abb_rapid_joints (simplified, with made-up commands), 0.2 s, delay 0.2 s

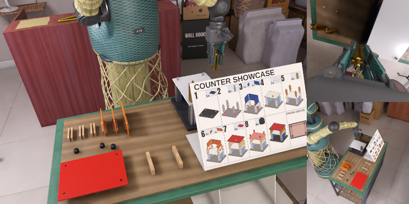R joints 130 -1 55 102 -50 -55 87, 603 203 988, 0 0 -100, -17 -99 0, 22. Torso joints 612. Camera 1474 -425 1491, -78 29 -56, 39 92 -8
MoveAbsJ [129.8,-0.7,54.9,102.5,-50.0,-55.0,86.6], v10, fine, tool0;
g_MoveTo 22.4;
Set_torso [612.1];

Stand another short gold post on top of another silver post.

MoveAbsJ [133.8,8.3,52.2,113.0,-52.2,-53.5,86.1], v300, fine, tool0;
g_MoveTo 12.6;
Set_torso [611.0];
